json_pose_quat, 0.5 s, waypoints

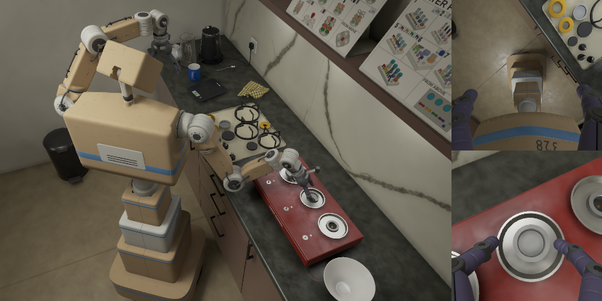R 82 -778 123, 6 -57 -82, -99 -11 0, 72, tips 0 -45 146, 0 44 147. L 347 -14 455, 0 0 -100, 0 -100 0, 126, tips 0 75 146, 0 -74 147. Base. Camera -925 -585 1333, 68 14 -72, 23 -97 3
{"right": {"position": [0.082, -0.778, 0.123], "rotation": [0.200, 0.712, -0.635, 0.224], "gripper": 0.072, "thumb": [0.000, -0.045, 0.146], "index": [0.000, 0.044, 0.147]}, "left": {"position": [0.347, -0.014, 0.455], "rotation": [0.001, -1.000, 0.000, 0.001], "gripper": 0.126, "thumb": [0.000, 0.075, 0.146], "index": [0.000, -0.074, 0.147]}, "base": [0.000, 0.000, 0.000]}

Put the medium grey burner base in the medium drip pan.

{"right": {"position": [0.172, -0.728, 0.155], "rotation": [0.182, 0.759, -0.579, 0.238], "gripper": 0.078, "thumb": [0.000, -0.048, 0.146], "index": [0.000, 0.047, 0.147]}, "left": {"position": [0.347, -0.013, 0.455]}}
